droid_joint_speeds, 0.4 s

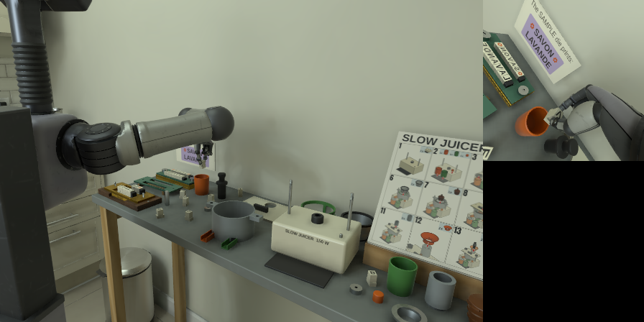R joints 104 50 73 99 -116 -66 68, 584 -175 971, 0 1 -100, 98 -19 0, 6, tips 13 26 104, 13 51 105, 6 38 52, -8 36 47. Torso joints 766. Base. Camera -544 -700 1331, 91 30 -28, 32 -95 2

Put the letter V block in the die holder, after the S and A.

[-0.01, 0.05, 0.00, -0.01, 0.01, 0.04, -0.04, 1.00, 0.000, 0.000, 0.000, 0.000, 0.000, 0.000, 0.000, 0.000, 0.000, 0.000, 0.000, 0.000, 0.000, -0.024, 0.202, -0.006]
